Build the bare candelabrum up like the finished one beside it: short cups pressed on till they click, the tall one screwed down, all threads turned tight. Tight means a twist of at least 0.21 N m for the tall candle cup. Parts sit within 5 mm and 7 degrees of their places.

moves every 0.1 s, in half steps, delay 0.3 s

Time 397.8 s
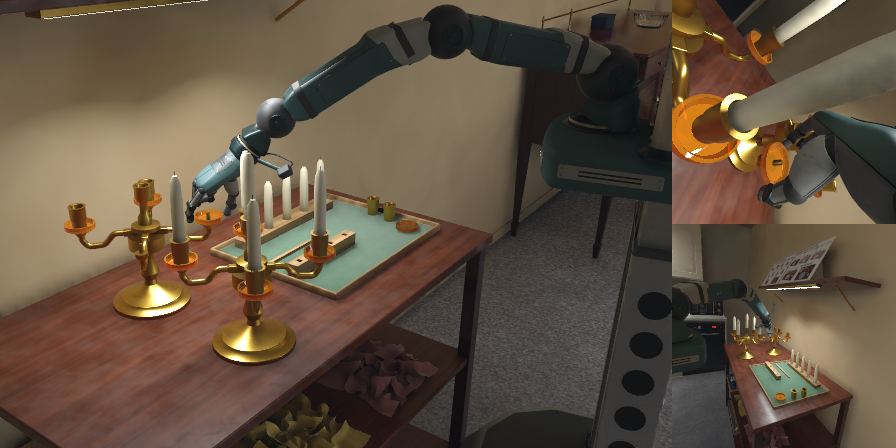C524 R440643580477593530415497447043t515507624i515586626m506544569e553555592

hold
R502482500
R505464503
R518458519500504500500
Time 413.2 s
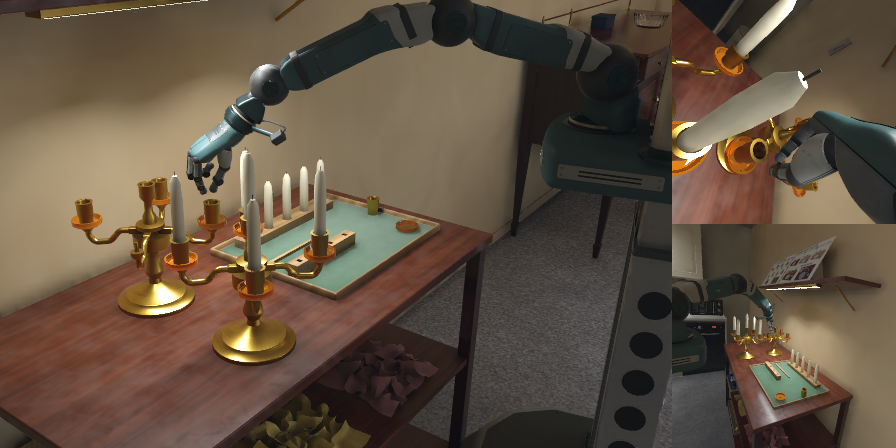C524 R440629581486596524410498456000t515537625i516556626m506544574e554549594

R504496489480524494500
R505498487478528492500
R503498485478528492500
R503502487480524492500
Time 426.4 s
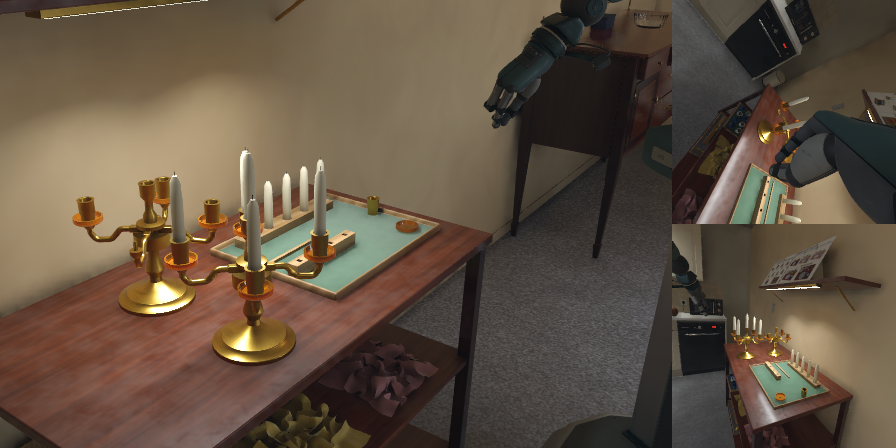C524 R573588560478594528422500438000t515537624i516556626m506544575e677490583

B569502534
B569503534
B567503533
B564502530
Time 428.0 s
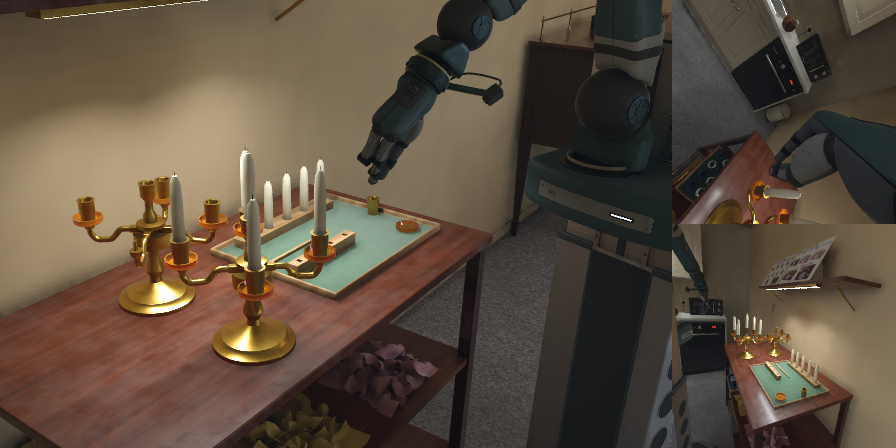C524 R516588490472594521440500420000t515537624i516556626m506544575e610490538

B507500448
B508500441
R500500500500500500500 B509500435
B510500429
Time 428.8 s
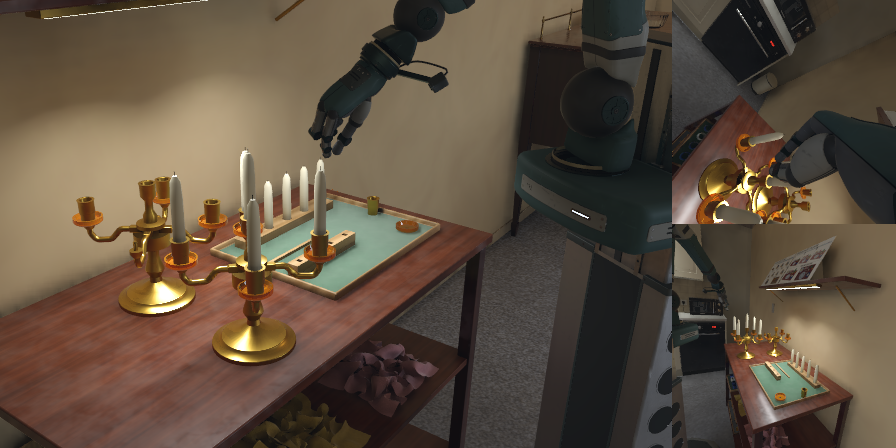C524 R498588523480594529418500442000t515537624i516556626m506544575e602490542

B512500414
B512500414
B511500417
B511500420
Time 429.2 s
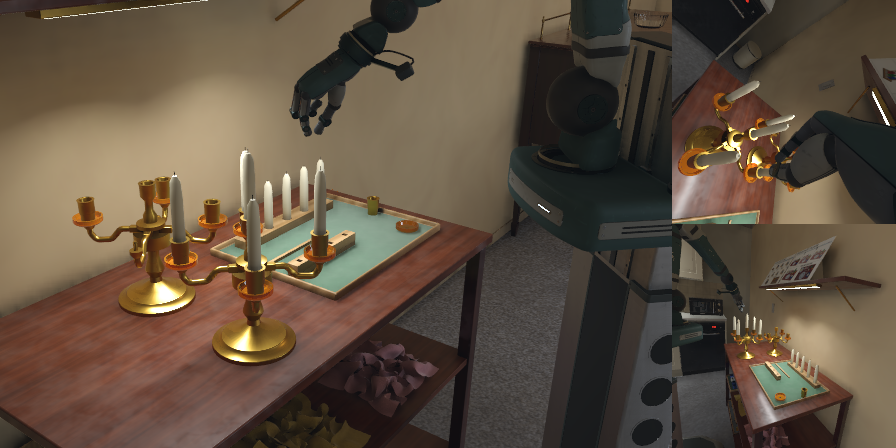C524 R491588553487594533407500463000t515537624i516556626m506544575e596490546

B511500425
B510500431
B509500437
B508500444
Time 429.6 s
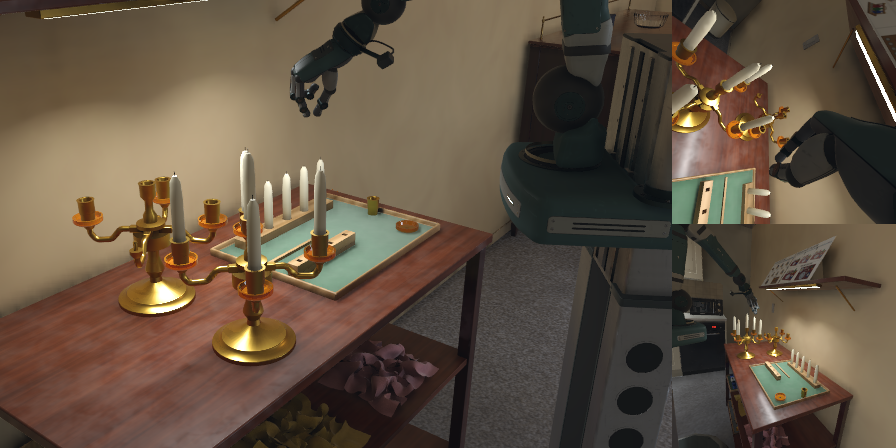C524 R491588582495594535401500486000t515537624i516556626m506544575e592490551

B507500453
R498500500 B505500463
B504500473
B503500483
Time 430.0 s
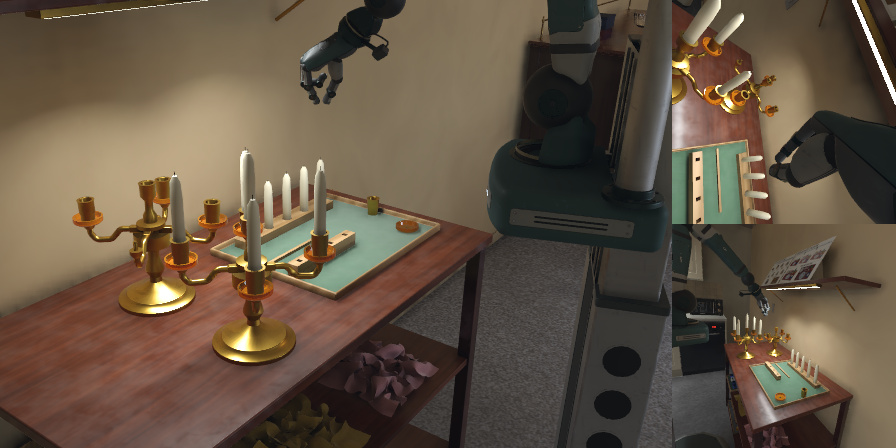C524 R496588604501594535400500503000t515537624i516556626m506544575e590490555

R500500498
R500500498
hold
hold
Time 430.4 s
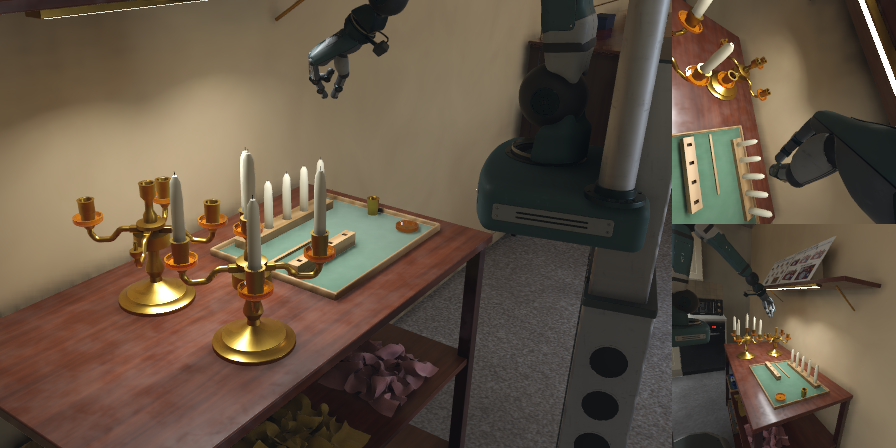C524 R499588612504594535401500511000t515537624i516556626m506544575e589490556

hold
hold
hold
R510514510500504500500t500490500i499511500
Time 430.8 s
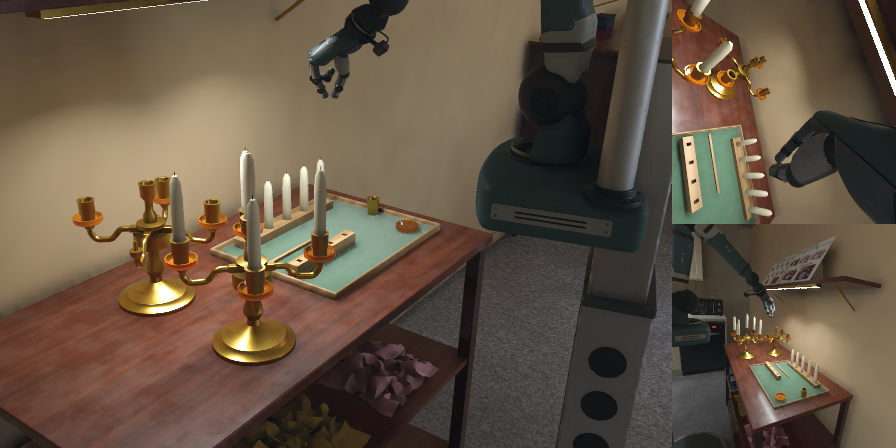C524 R499588612504594535401500510000t515537624i516556626m506544575e589490556

R519532523500508500500t500478500i499523500
R532550536500512500500t500471500i499529500
R540562547500516500500
R550570553500518500500
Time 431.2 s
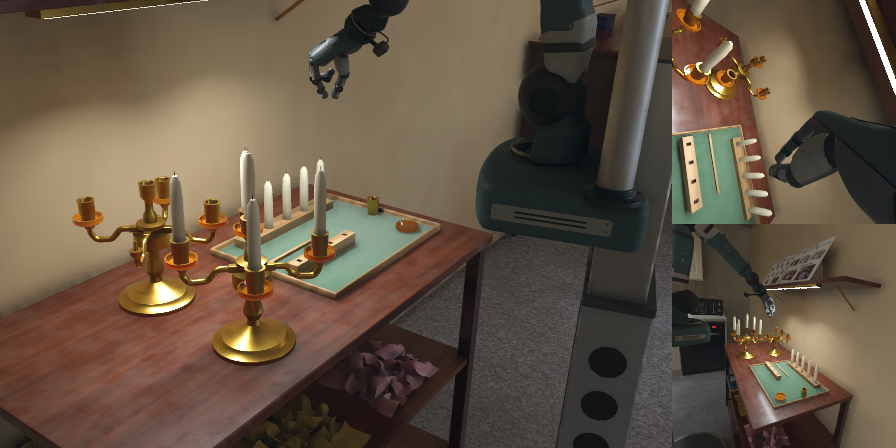C524 R500590613504594535401500512006t515532624i515562626m506544575e588490557

R553574559500520500500
R556576562502520500500
R556578562502520500500
R556578562500520500500
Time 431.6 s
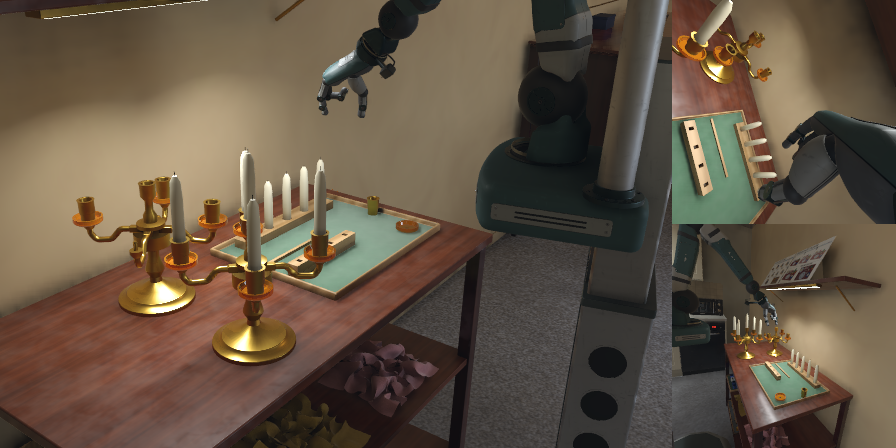C524 R509604623508594534403500524043t515507624i515587626m506544575e581491564

R556578562500520500500
R556580562500520500500
R556580562502520500500
R555580560502520500500
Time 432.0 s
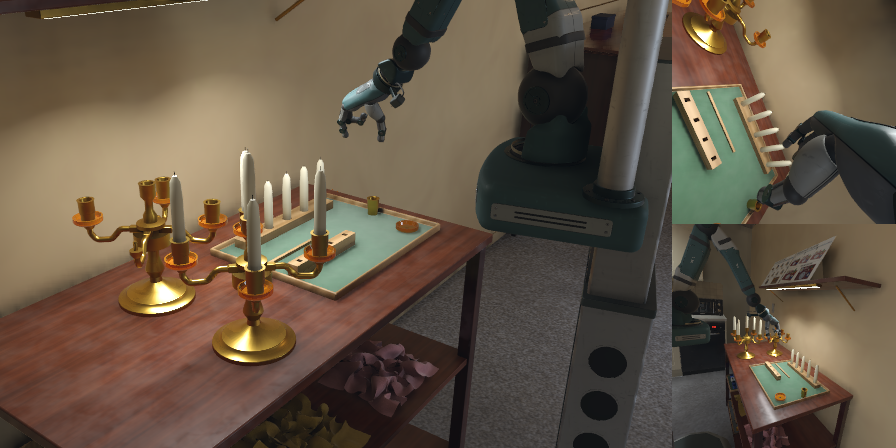C524 R519618633513594532407500536045t515506624i515587626m506544575e574494574

R555580558502518500500
R553582559500518500500
R550582557500518500500
R550586555500516500500
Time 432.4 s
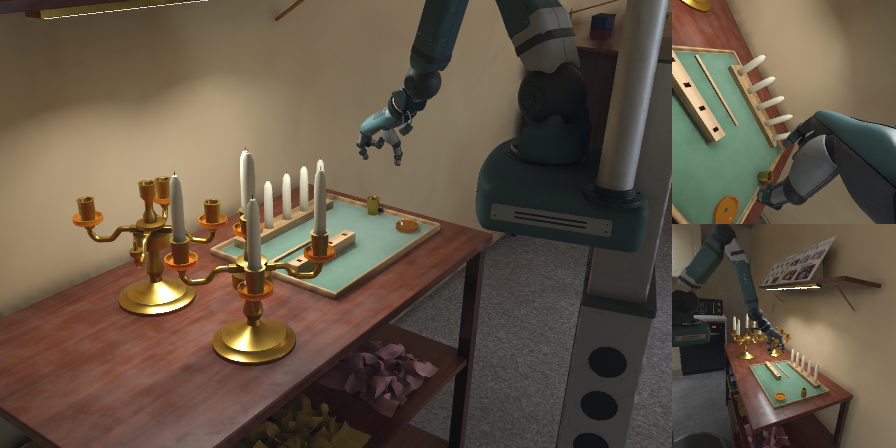C524 R530635646517594530413500550045t515506624i515587626m506544575e567503591

R547588552502514500500
R542584545502512500500
R533578534500510500500
R521562522500506500500
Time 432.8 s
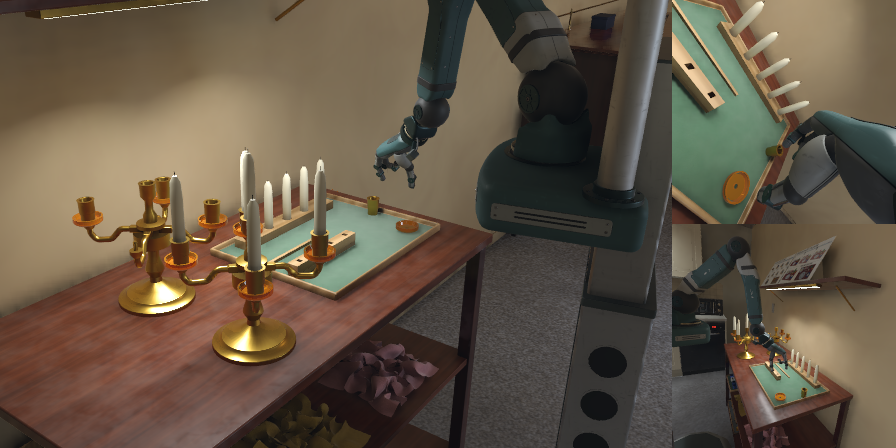C524 R542656658522594527421500562045t515506624i515587626m506544575e565521613

R511544512
R505522505
hold
R500500500
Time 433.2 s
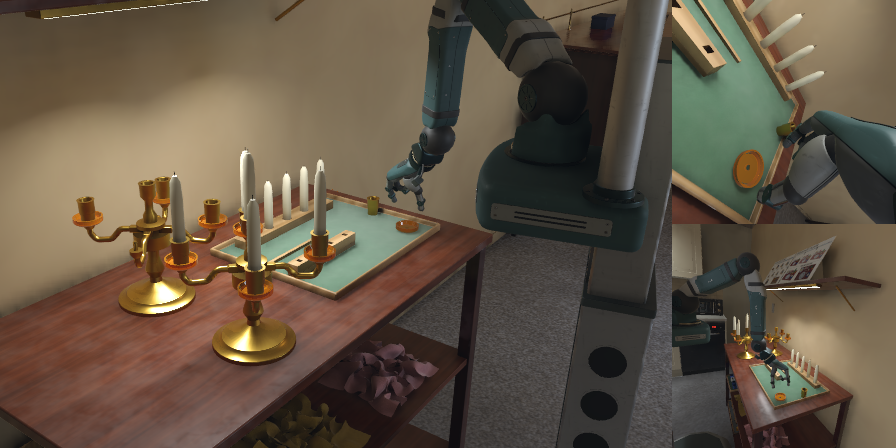C524 R548670664524594526425501566045t515506624i515587626m506544575e565532621

hold
R500502500
R500516500500502502500
R500530500
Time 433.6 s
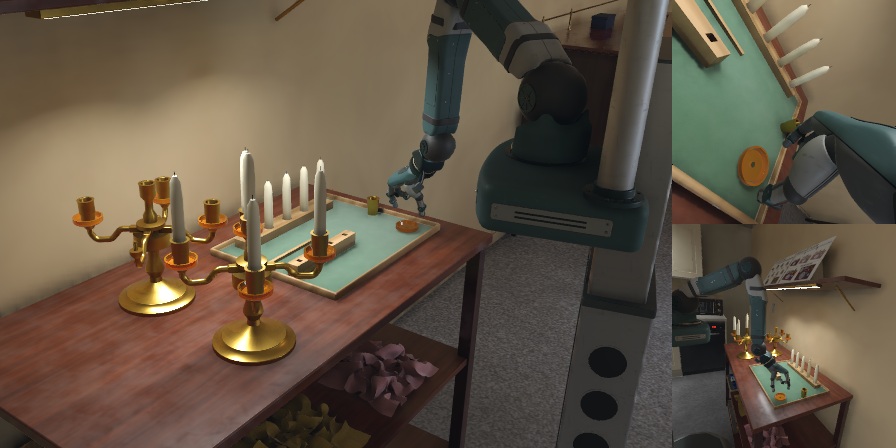C524 R548673665524594526425500567045t515506624i515587626m506544575e565535623

R500540500
R500538500
R500532500
R500526498
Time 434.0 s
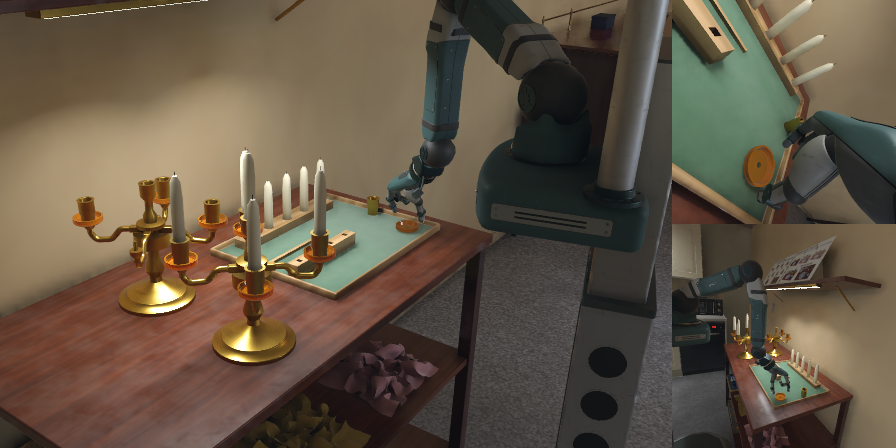C524 R548678665523594526426500567045t515506624i515587626m506544575e564540625

hold
R500504500
R500500500
Rt500505500i500497500
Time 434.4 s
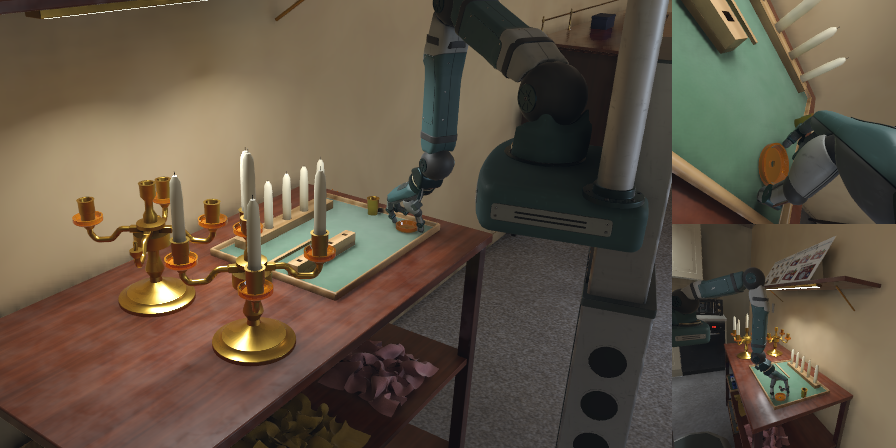C524 R548683665523594526426500567045t515506624i515587626m506544575e563545627

hold
Rt500505500i500497500
Rt500504500i500497500
Rt500504500i500496500
Ri500496500
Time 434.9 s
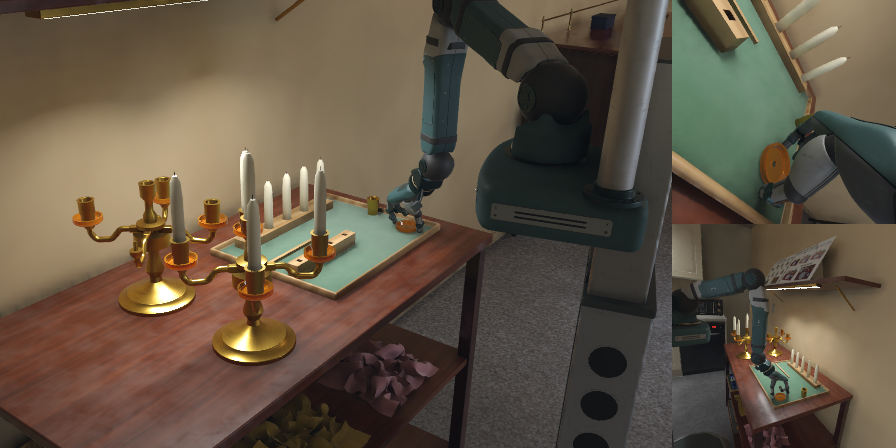C524 R548684665523594526426500567039t515510624i515584626m506544575e563545627

Rt500503500i500496500
Rm500500499
Rt501508499i501492499m500500497
Rt501513499i501488499
Rm500500497
Rt501515498i502486498m500500497
Rm500500497
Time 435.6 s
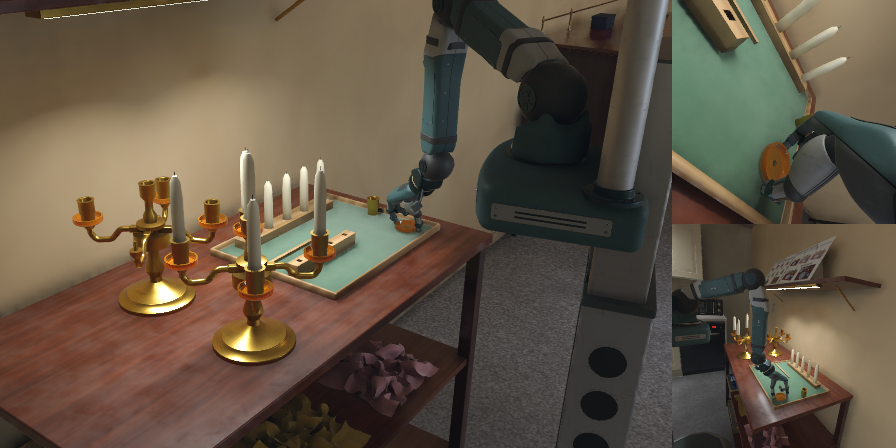C524 R548684665523594526426500567033t515514624i515580626m506544572e563545627

Ri501486498m500500497
Rm500500497
R498490498
R496470499500498500500t501514498m500500497
R480450490500494500500
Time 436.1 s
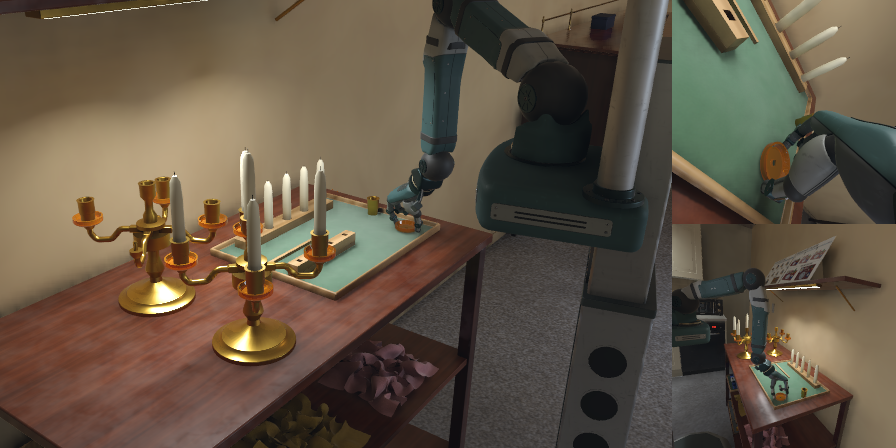C524 R548684665523594526426500567033t515515624i516580625m507544569e563545627

R456438476500488500500m500500497
R433432461500482500500
R414430448500476500500
R404432440500474502500
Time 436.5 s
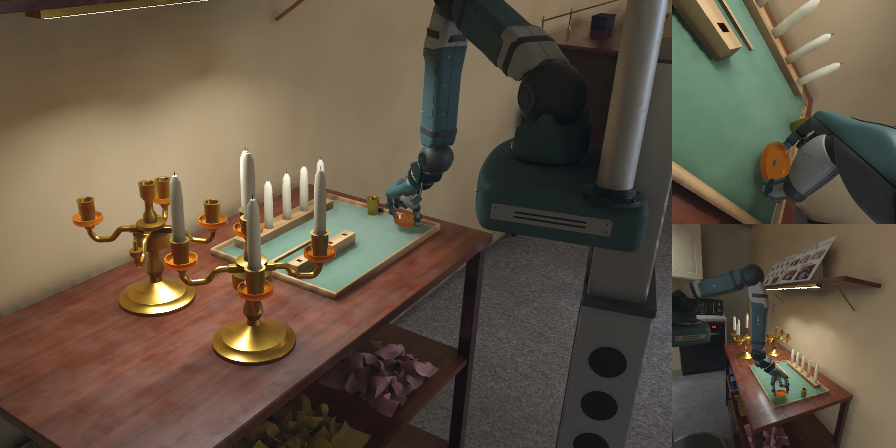C524 R545676663523594527424500565033t515515624i515580625m507544565e561536622

R399436437498474502500
R397438433498474502500
R398442429498472500500
R397444427500472500500
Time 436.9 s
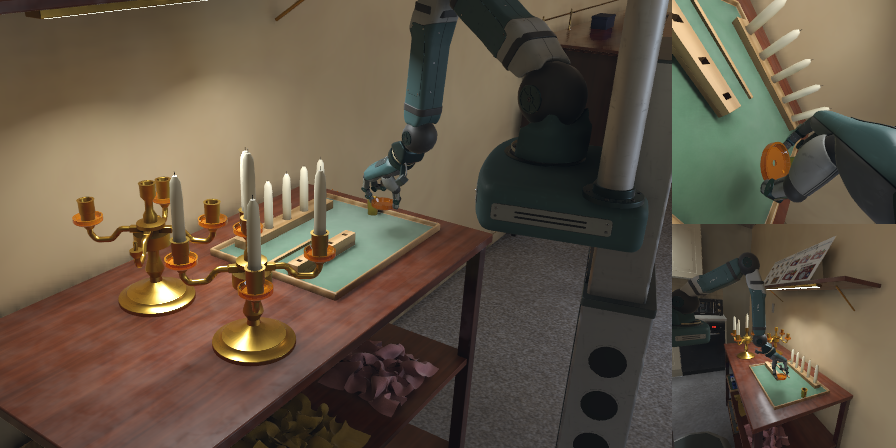C524 R527661653517594531414499551033t515515624i515580625m507544563e554523608

R397444425500472502500
R396446421498474502500
R398448419498474502500
R400448418498474502500
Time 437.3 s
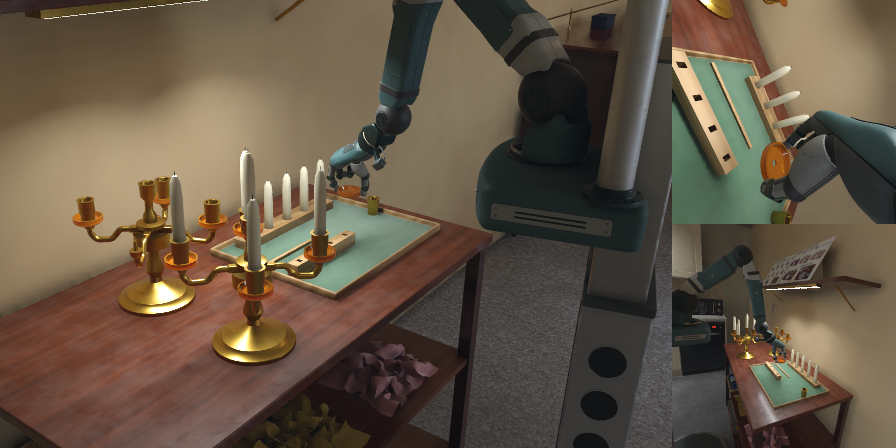C524 R506649639510594533405499532033t515515624i515580625m507544563e549515594

R401450416498474502500
R401454414498476500500
R403454414498476500500
R402456412498476502500
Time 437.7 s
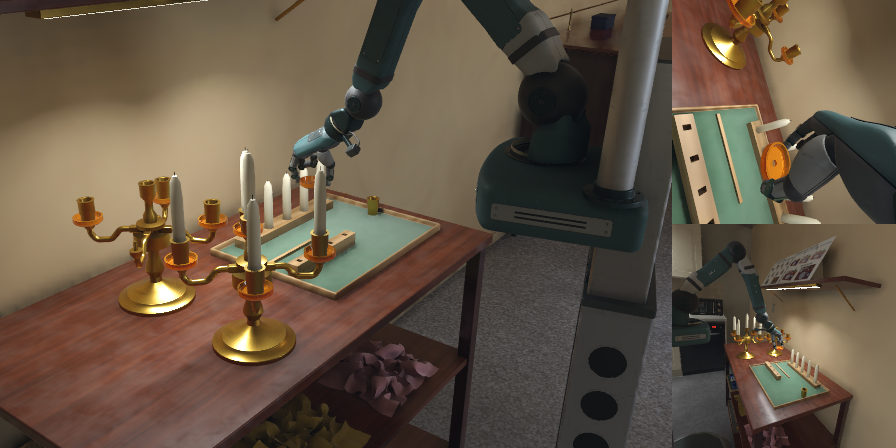C524 R487639625504594534401498516033t515515624i515580625m507544563e547510584

R403456407498476502500
R405458407498478502500
R407460405498478502500
R409464404498480502500
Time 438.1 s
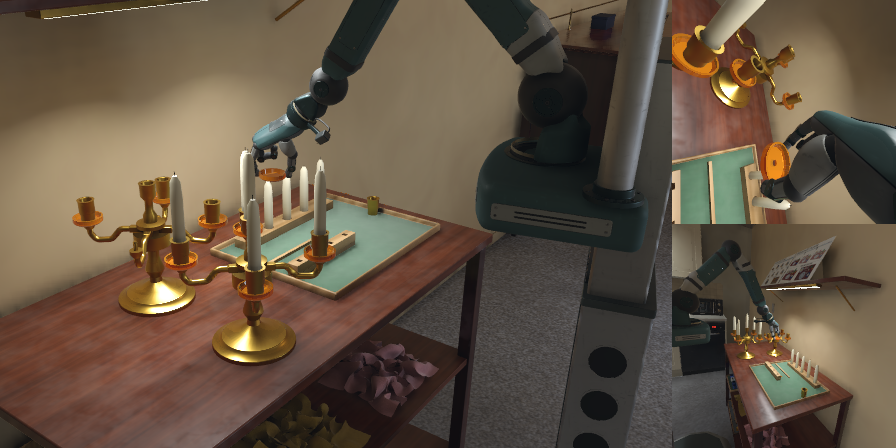C524 R464628605497594534400498496033t515515624i515580625m507544563e544508572

R411468402498480500500
R411470402498482500500
R412474400498482502500
R415478395498482502500
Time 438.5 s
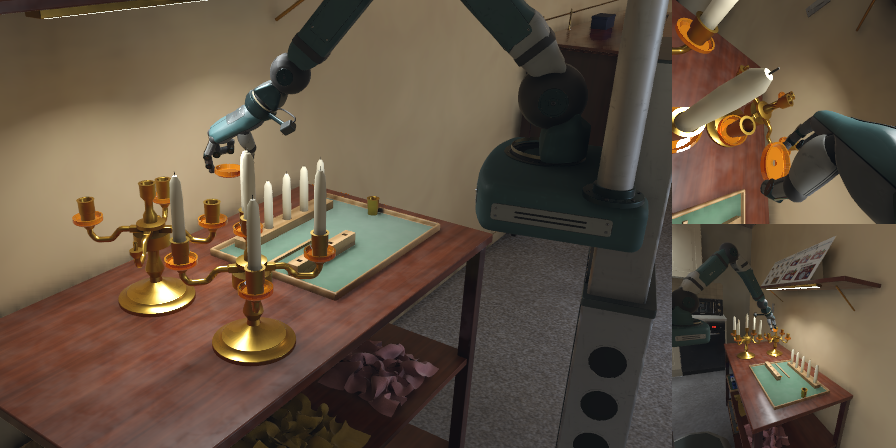C524 R444620586491594532402497481033t515515624i515580625m507544563e539511564

R417486392498482502500
R422502398498484502500
R430520406498486502500
R448540427498488502500t500514498m500501499
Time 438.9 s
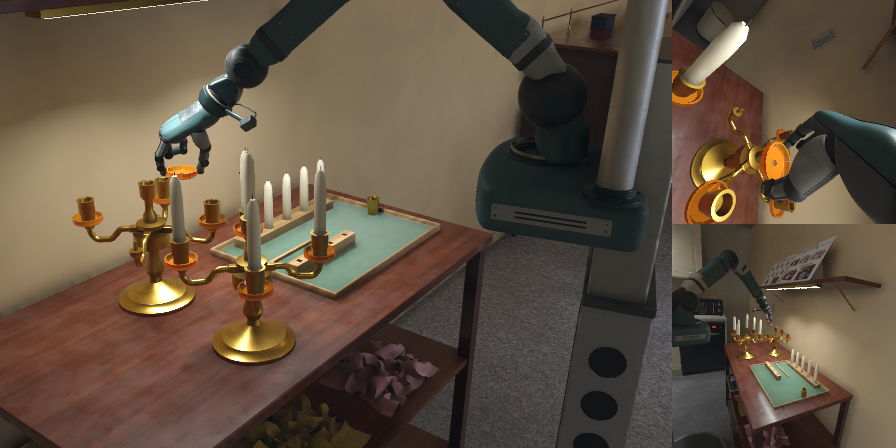C524 R427615568487595530405497470033t515515624i515580625m507544563e533515558

R473554457
R490558482
R497554495
R500538498
